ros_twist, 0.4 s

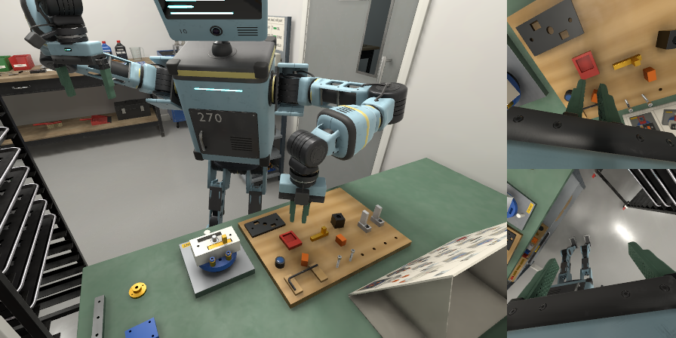R 410 -257 410, 0 0 -100, 0 -100 0, 110. L 461 310 118, 1 -1 -100, -4 100 -1, 20. Base. Camera 1008 296 603, -83 -16 -53, -19 98 0

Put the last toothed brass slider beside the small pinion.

right_twist: {linear: {x: 0.000, y: 0.000, z: 0.000}, angular: {x: 0.00, y: 0.00, z: 0.00}}
right_gripper: {position: 0.110}
left_twist: {linear: {x: -0.065, y: 0.122, z: -0.040}, angular: {x: 0.01, y: 0.00, z: 0.66}}
left_gripper: {position: 0.020}
cmd_vel: {linear: {x: 0.000, y: 0.000}, angular: {z: 0.000}}
